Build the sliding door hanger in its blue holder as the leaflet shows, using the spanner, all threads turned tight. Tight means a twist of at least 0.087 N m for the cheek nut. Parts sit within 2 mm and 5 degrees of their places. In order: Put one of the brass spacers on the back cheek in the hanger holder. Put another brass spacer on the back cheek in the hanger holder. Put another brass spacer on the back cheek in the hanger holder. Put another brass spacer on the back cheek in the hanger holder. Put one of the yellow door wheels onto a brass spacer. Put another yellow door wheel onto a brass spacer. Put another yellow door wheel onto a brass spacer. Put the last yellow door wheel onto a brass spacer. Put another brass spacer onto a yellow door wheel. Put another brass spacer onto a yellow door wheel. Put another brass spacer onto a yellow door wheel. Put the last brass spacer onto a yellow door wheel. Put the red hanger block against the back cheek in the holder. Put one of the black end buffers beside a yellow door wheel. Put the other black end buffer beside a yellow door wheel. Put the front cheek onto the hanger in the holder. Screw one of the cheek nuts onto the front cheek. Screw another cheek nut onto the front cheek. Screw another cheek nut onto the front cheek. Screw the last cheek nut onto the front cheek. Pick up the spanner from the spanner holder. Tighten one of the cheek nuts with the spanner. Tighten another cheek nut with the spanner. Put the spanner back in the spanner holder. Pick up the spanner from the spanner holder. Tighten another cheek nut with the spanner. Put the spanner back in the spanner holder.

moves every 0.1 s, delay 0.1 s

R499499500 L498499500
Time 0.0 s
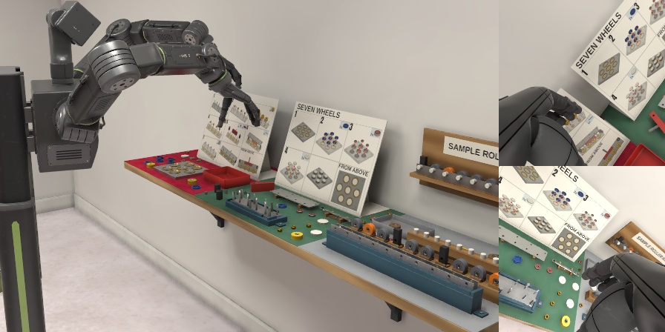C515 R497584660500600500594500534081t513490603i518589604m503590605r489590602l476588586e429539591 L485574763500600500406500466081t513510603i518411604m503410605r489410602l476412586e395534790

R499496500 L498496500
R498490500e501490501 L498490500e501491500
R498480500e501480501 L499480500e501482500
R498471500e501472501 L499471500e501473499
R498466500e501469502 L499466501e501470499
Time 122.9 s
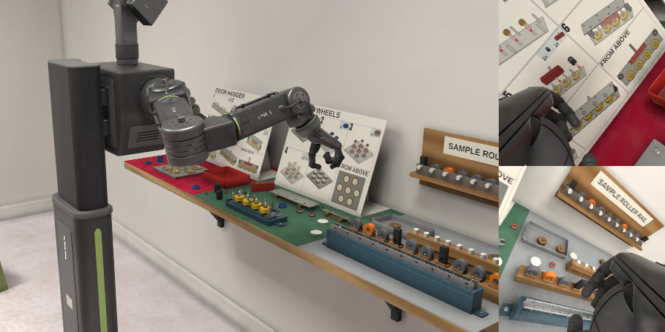C515 R553605618500600500598500519012t514522591i514557592m506536562r492534555l482533550e470576571 L464634819500600499408500462021t514484591i514437591m505463562r492466555l482467550e371572804

L469497570501486500500
L469497570501486500500
L470496569501486500500
L470497569500486500500e506497502
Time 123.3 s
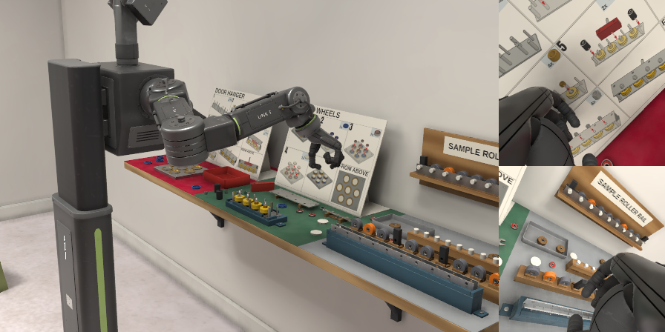C515 R553605618500600500598500519012t514522591i514557592m506536562r492534555l482533550e470576571 L456633840500600499414500449021t514484591i514437591m505463562r492466555l482467550e367571803

L470497569501486500500
L470497569501486500500
L470499568501487500500
L472508564501488500500
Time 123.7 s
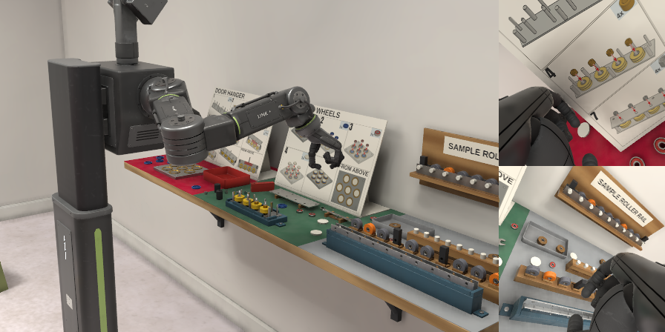C515 R553605618500600500598500519012t514522591i514557592m506536562r492534555l482533550e470575571 L447632862500600499422500437021t514484591i514437591m505463562r492466555l482467550e370571804

L475522556501489500500
L483539539501492501500
L490554522
L495558509
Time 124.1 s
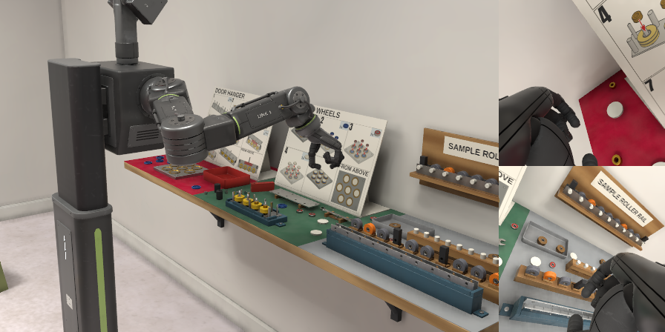C515 R553605618500600500598500519012t514522591i514557592m506536562r492534555l482533550e470575571 L441639878501600499429499429021t514484591i514437591m505463562r492466555l482467550e378575806

L498555502
L499545499501499500500
L500535498
L500522499
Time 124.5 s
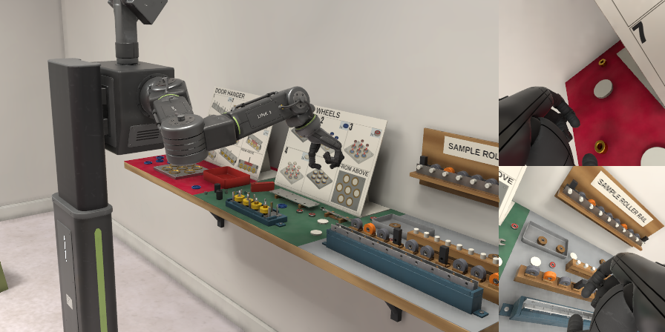C515 R553605618500600499598500519012t514522591i514557592m506536562r492534555l482533550e470575571 L440655880500600499430499428021t514484591i514437591m505463562r492466555l482467550e386583805

hold
L500504499
hold
hold
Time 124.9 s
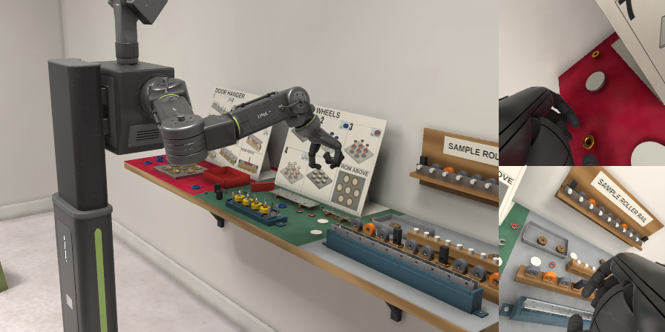C515 R553605618500600500598500519012t514522591i514557592m506536562r492534555l482533550e470575571 L440659879500600500431500428021t514484591i514437591m505463562r492466555l482467550e389587805

hold
hold
L500499499
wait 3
L500503500t501495500i501505500
L500507500
L500509500i500505500
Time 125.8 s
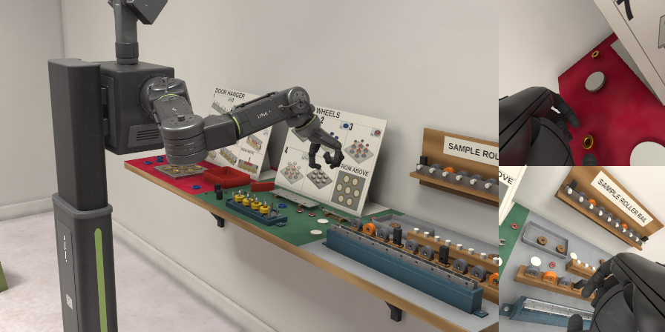C515 R553605618500600500598500519012t514522591i514557592m506536562r492534555l482533550e470575571 L440659879500600500431500428020t514483591i514438591m505463562r492466555l482467550e389587805

L500508500t500498500i500505500
Li501505500
Lt500498500i501505500
Lt500497500i500505501
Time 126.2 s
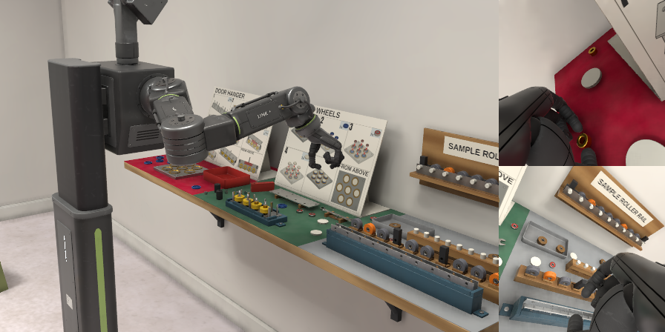C515 R553605618500600499598500519012t514522591i514557592m506536562r492534555l482533550e470575571 L440662880500600500431500428012t514479591i515445591m505463562r492466555l482467550e391589804

Lt500496500i500504501
Lt500496500i500505500
Lt500496500i501505500
Lt500501499i500501499
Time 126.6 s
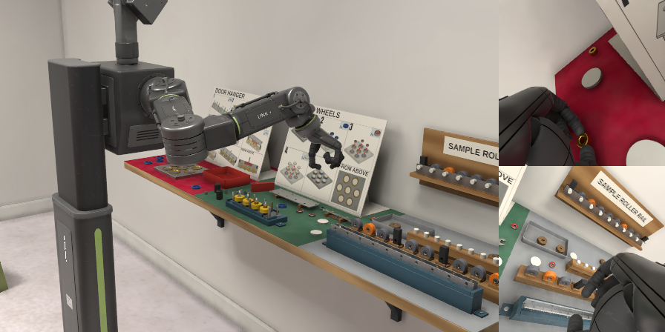C515 R553605618500600500598500519012t514522591i514557592m506536562r492534555l482533550e470575571 L440662880500600500431500428006t514475591i515450592m505463562r492466555l482467550e391589804

Lt500498498i500502498m500500499r500500499l500500499
Li500503498m500500497r500500497l500500498
hold
L500498499t501497499m500500497l501500498
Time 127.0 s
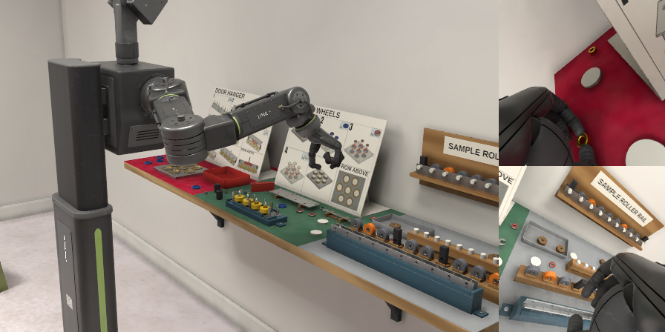C515 R553605618500600499598500519012t514522591i514557592m506536562r492534555l482533550e470575570 L440662880500600500431500428005t514475590i515451591m506463561r492466554l482467549e391589804

L500494499m500500497r500500498l501499498
L500488499
L499479500m500500498r500499498l500500498e489483504
L499471499
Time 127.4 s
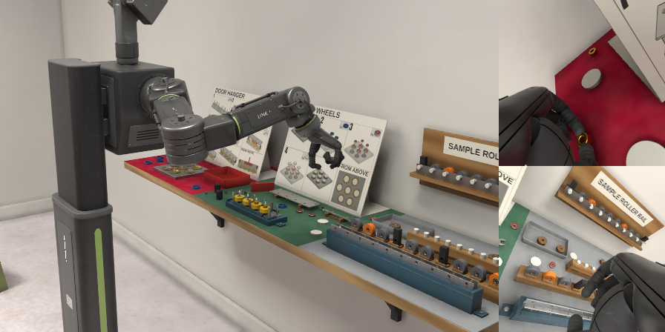C515 R553605618500600499598500519012t514522591i514557592m506536562r492534555l482533550e470575571 L441661880500600500431500428004t515474590i515451591m506463557r492466551l483466547e390588804

L498462499
L499454497
L502447490500502500500
L506446479500503500500
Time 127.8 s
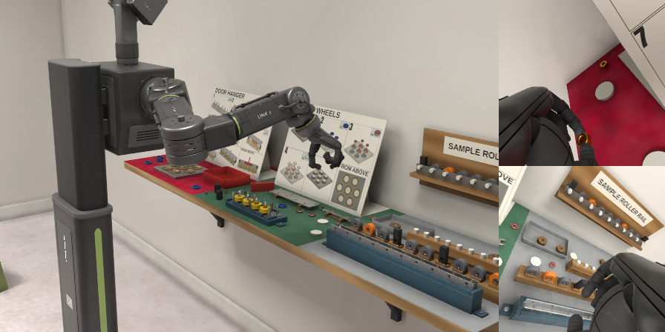C515 R553605618500600499598500519012t514522591i514557592m506536562r492534555l482533550e470576571 L441651880500600500431500428004t515474590i515451591m506463556r492465550l482467545e385581806

L512457461500506500500
L518471445500509500500
L522484432499511500500
L525491427499512500500
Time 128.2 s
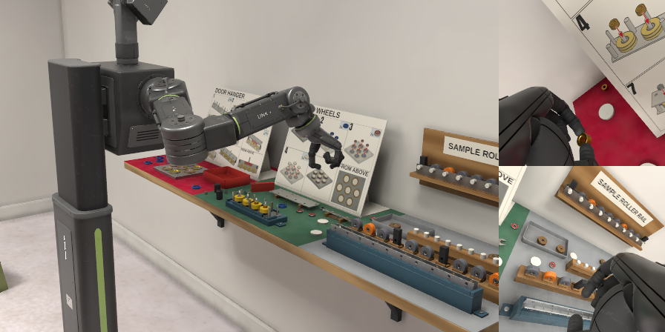C515 R553605618500600499598500519012t514522591i514557592m506536562r492534555l482533550e470576571 L443637871500600501427500431004t515474590i515451591m506463556r492465550l482467545e375573805

L526493425499512499500
L526494424499512499500
L525494424499512499500e489494497
L526494424499512500500
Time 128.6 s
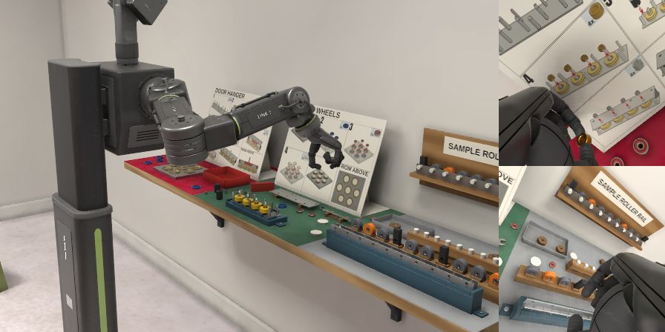C515 R553605618500600499598500519012t514522591i514557592m506536562r492534555l482533550e470576571 L451635849500600501420500440004t515474590i515451591m506463556r492465550l482467545e367571803

L526494424499512500500
L526494424499512500500
L525495424499512500500
L525495424499512500500
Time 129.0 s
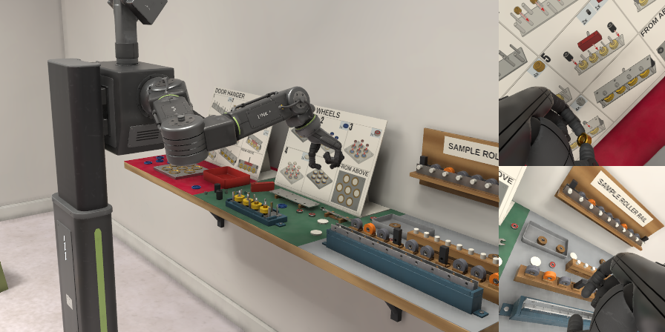C515 R553605618500600499598500519012t514522591i514557592m506536562r492534555l482533550e470575571 L458633826500600501413500451004t515474590i515451591m506463556r492465550l482467545e366570803

L525495424499512500500
L526495425499512500500
L525498425499512500500e533506508
L525501425499512500500e539507508
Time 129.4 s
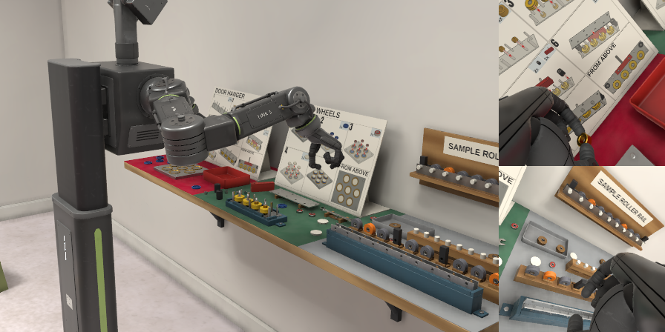C515 R553605618500600499598500519012t514522591i514557592m506536562r492534555l482533550e470575571 L466631803500600501408500462004t515474590i515451591m506463556r492465550l482467545e371572804

L525505425499512500500e544508508
L524508426499512500500
L524510426499512499500
L524511426499512499500
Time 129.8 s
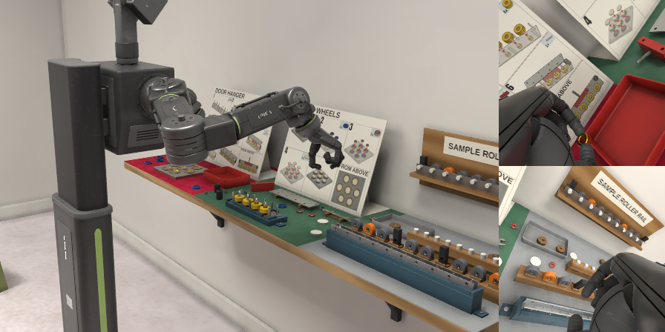C515 R553605618500600499598500519012t514522591i514557592m506536562r492534555l482533550e470575571 L473632781500600500404500473004t515474590i515451591m506463556r492465550l482467545e384574807

L525511426500512499500
L525511426500512500500e567520490
L525511426500512500500e568520485
L524511427499512500500e568519479
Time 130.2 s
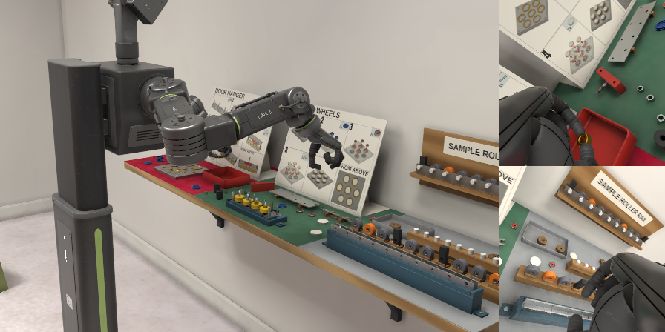C515 R553605618500600499598500519012t514522591i514557592m506536562r492534555l482533550e470575571 L481636758500600500401500486004t515474590i515451591m506463556r492465550l482467545e402581805

L524512427499511499500e566520474
L524511427499511499500
L524511427500511499500
L523511428500512499500
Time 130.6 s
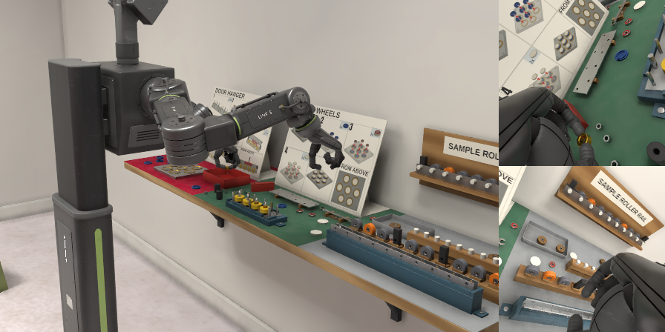C515 R553605618500600499598500519012t514522591i514557592m506536562r492534555l482533550e470575571 L488640736500600500400500498004t515474590i515451591m506463556r492465550l482467545e423586798

L521510433500511499500e551516459
L519509440500510499500t499498500i501504499m500500499r499500499l500499500e544513460
L516507448499508499500e536509464
L513506457499507500500
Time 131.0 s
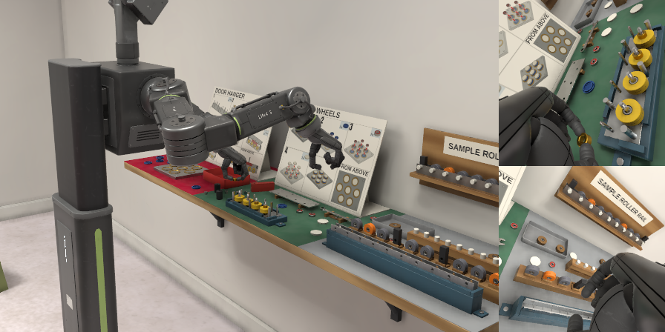C515 R553605618500600500598500519012t514522591i514557592m506536562r492534555l482533550e470575571 L495643715500600500400500509004t515474590i515451591m506463556r492465550l482467545e439592786

L509504471
hold
L501500494500501499500
hold
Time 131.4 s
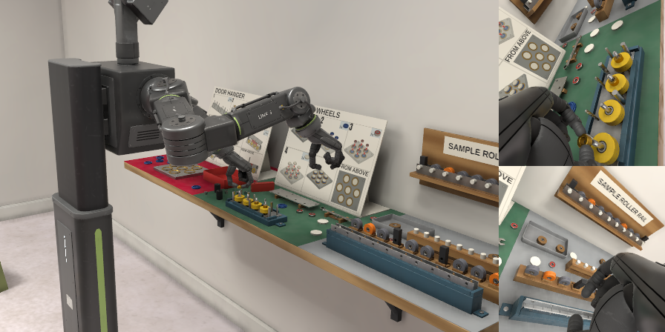C515 R553605618500600500598500519012t514522591i514557592m506536562r492534555l482533550e470575570 L499645704499600500401499515005t514475591i516452592m506463556r491465549l482466545e446594778

hold
hold
L499500500
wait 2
L499500501t501497498
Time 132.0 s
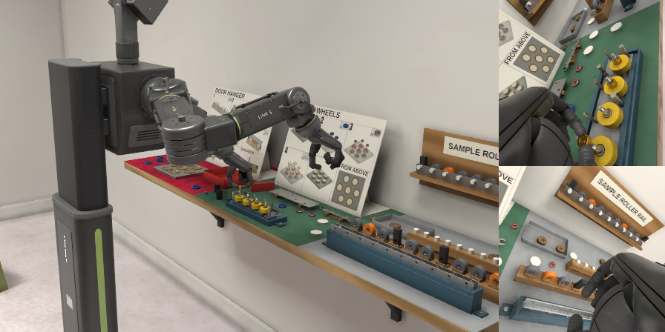C515 R553605618500600500598500519012t514522591i514557592m506536562r492534555l482533550e470575571 L499645703500600500401500515005t514475591i516452592m506463556r491465549l482466545e446594777

hold
hold
L498502501
L498504501501500499500
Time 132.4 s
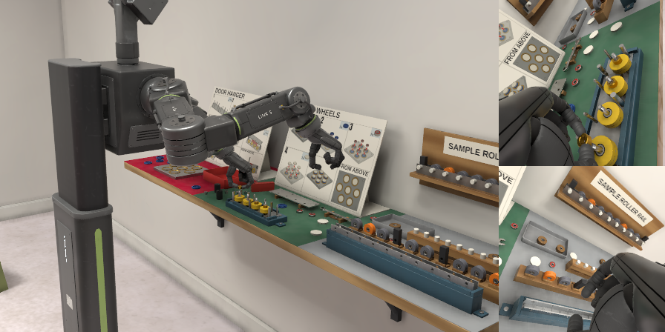C515 R553605618500600500598500519012t514522591i514557592m506536562r492534555l482533550e470575570 L499645703500600500401500515004t515474590i516452592m506463556r491465549l482466545e446594777

L498506501
L498507501
L498509501
L498510500
